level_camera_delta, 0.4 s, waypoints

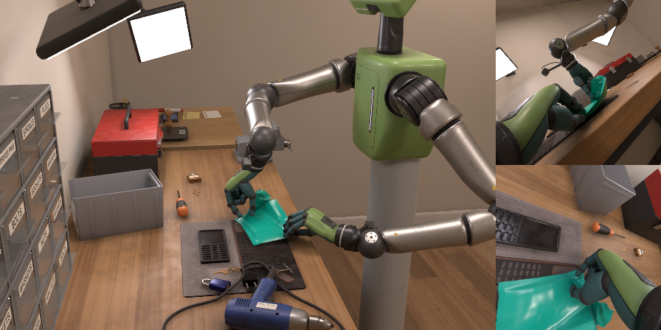R -8 667 1464, 26 96 -5, -90 26 35, 11, tips 15 28 124, 15 66 125, 6 44 74, -10 40 66, -21 39 59. L 114 683 1384, -75 54 37, 49 84 -24, 0, tips 15 -42 125, 23 -53 127, 5 -54 127, -13 -48 122, -28 -49 110. Camera 706, 0 34 94, 100 0 0

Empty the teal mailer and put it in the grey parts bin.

R500499499500500500494t500504500i500496500m500500500r500500500l500500500 L500500500t504466482i495524489m500511494r500500500l500499500
